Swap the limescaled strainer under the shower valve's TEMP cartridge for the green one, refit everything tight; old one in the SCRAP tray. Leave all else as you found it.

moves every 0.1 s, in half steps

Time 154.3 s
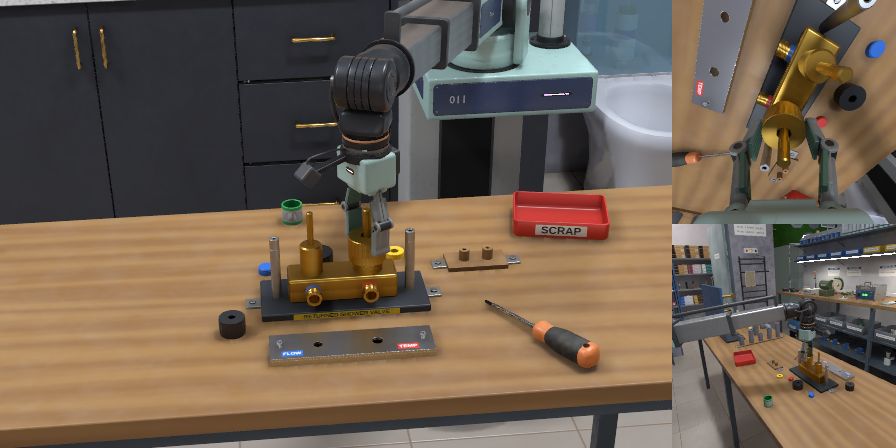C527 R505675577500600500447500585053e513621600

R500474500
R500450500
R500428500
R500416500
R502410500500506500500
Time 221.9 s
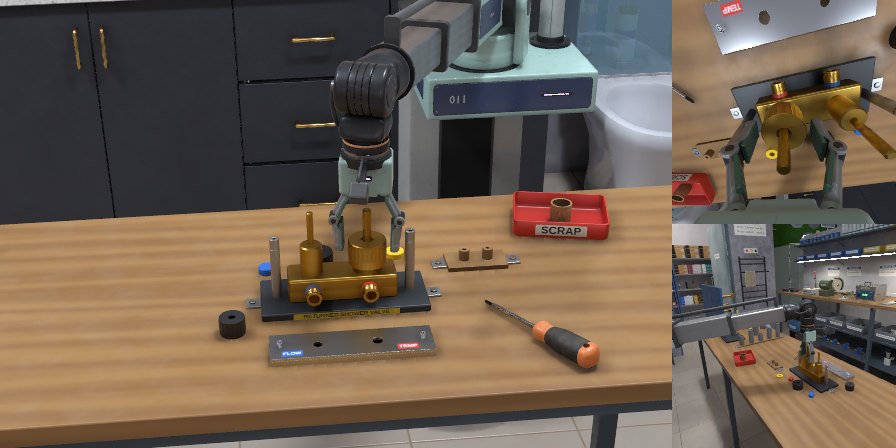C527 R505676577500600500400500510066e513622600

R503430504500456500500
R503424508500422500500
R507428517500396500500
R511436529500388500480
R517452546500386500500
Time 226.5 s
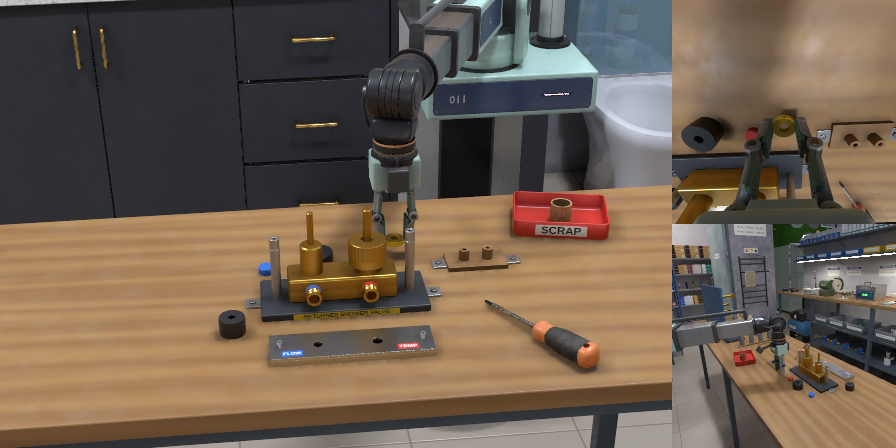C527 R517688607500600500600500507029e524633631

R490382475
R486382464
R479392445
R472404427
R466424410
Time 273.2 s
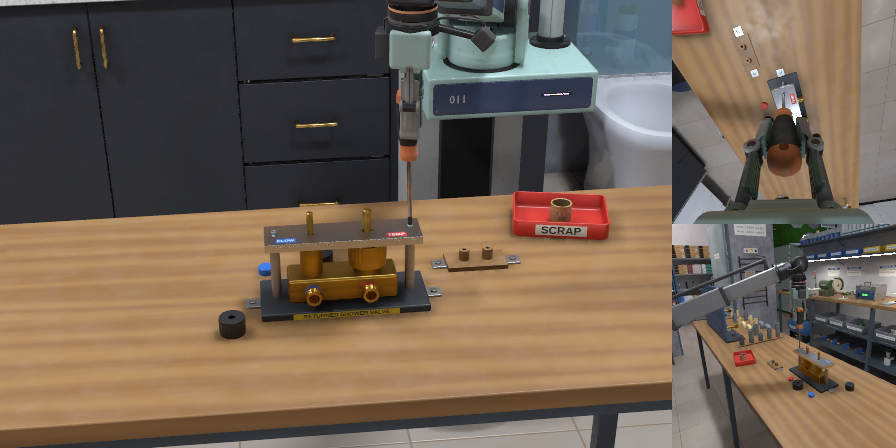C527 R520632578500600500472500404030e527584601

R500504500500644500500
R500504500500636500500
R500500500500596500500
R500494500500544500500
R500494500500470500500
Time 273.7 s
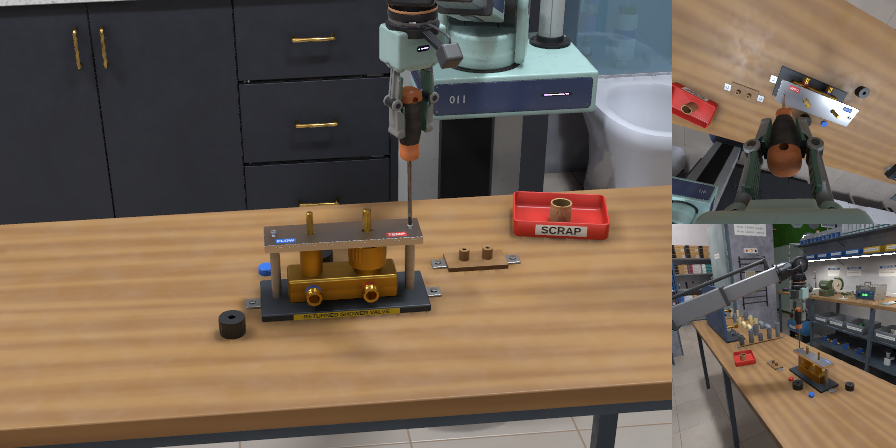C527 R520632578499600500411500455030e527583601

R502494500500412498500
R502496500500376498500
R502498500500364500500
R500498500500360500500
R500500500500358500500
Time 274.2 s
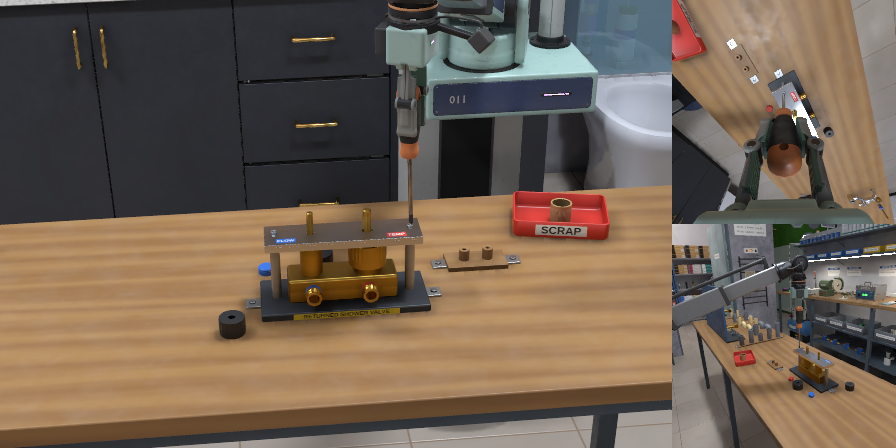C527 R521631578500600500473500404030e527583601

R500500500500358500500
R502500502500358500500
R502500502500358500500
R502500502500358500500
R500500502500358500500
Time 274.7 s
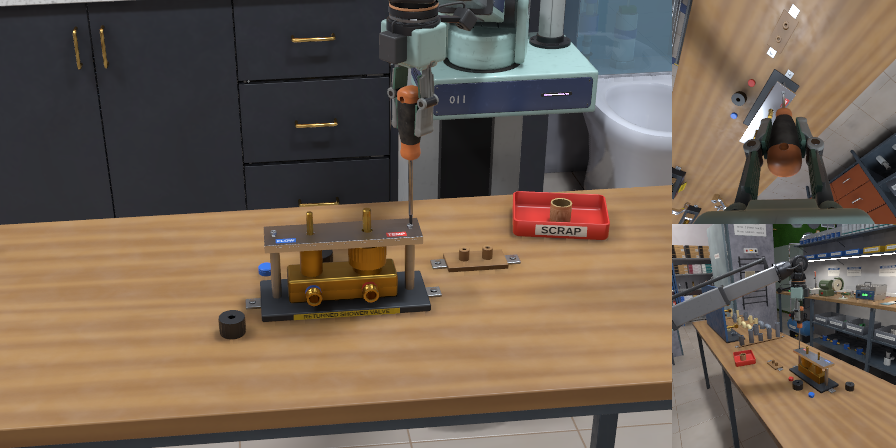C527 R521631578500600500572500431030e527583601

R500500502500360500500
R498500502500360500500
R498500500500358500500
R498500500500358500500
R500498500500358500500
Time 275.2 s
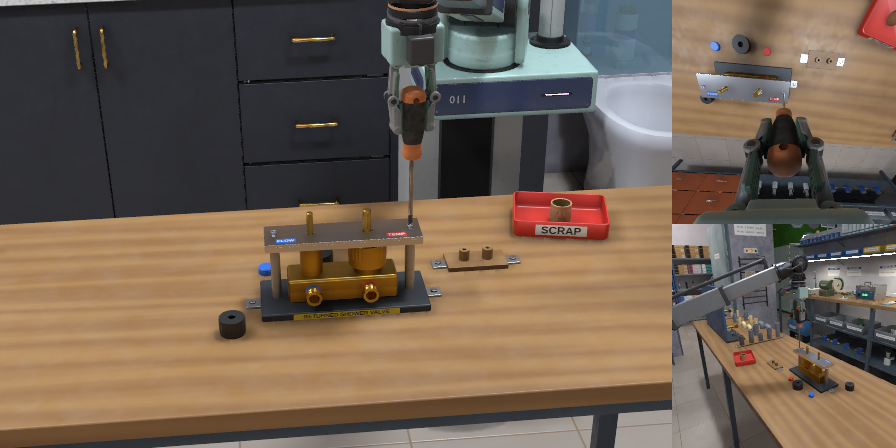C527 R521632578500600500595500530030e526583601

R500498502500358502500
R498498500500358502500
R498500500500358500500
R498500500500358500500
R500500500500358500500
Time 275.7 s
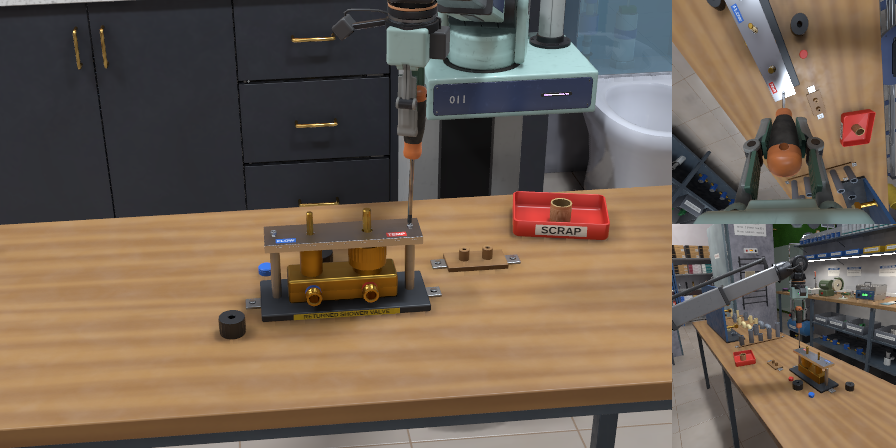C527 R520631578500600500519500598030e526583601

R500500500500366500500
R500506500500406500500
R498510500
hold
R500506500
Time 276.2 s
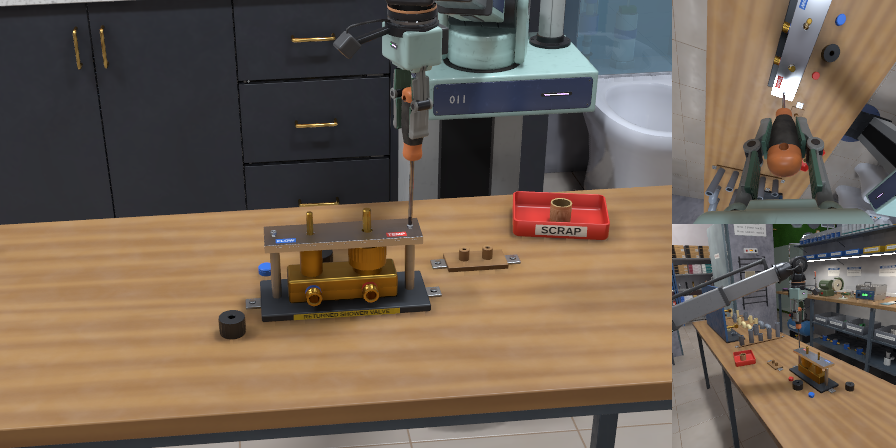C527 R520632578500600500458500591030e526584601

hold
hold
R500504500500548500500
R500504500500596500500
R500504500500630500500
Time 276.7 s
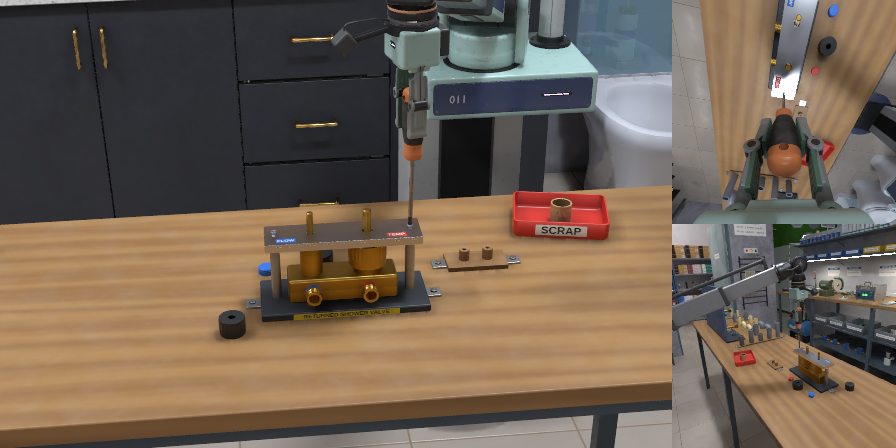C527 R520632579500600500480500598030e526584602

R500504500500640500500
R502504500500642500500
R502504500500644500500
R502504498502644500500
R500504498502644500500
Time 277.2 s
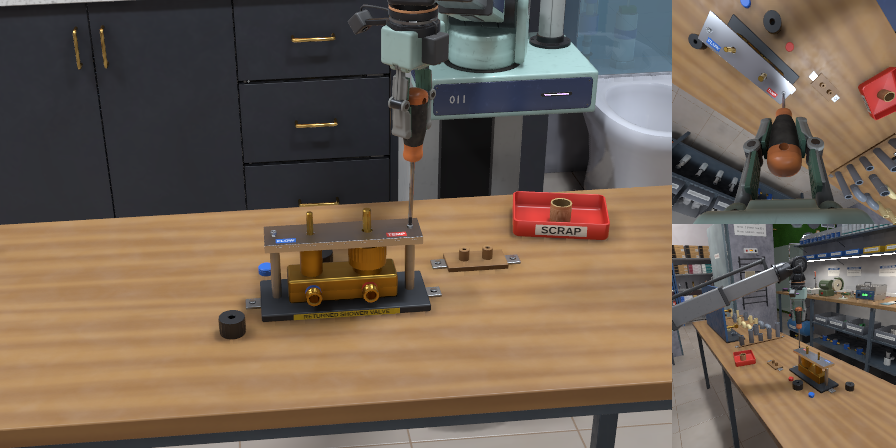C527 R521632578500600499575501566030e527584602

R500504498500644500500
R502504500500644500500
R502504500500644500500
R500504498500644500500
R500504498500644500500
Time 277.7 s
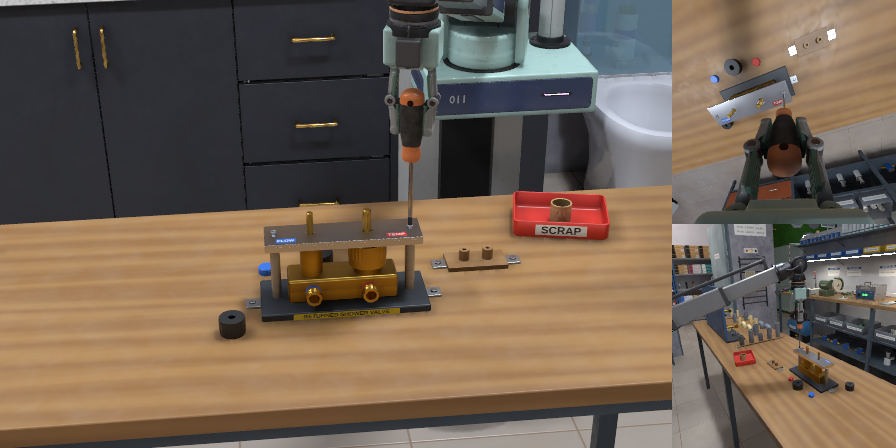C527 R521632578499600500594500466030e527584601

R500504498500644500500
R500504498500644500500
R500504498500644500500
R500504500500644498500
R500504500500644498500
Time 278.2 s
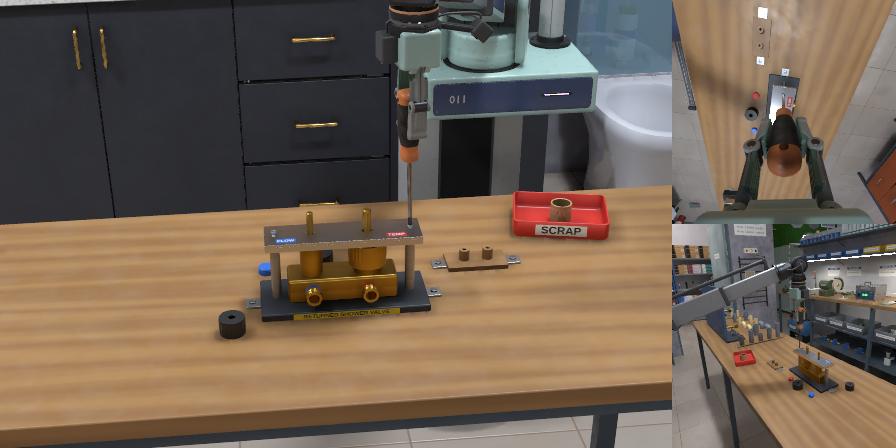C527 R521632578499600500515500401030e527584601

R500504500500644500500
R500504500500644500500
R500504500500644500500
R498504500500636498500
R498500500500596498500
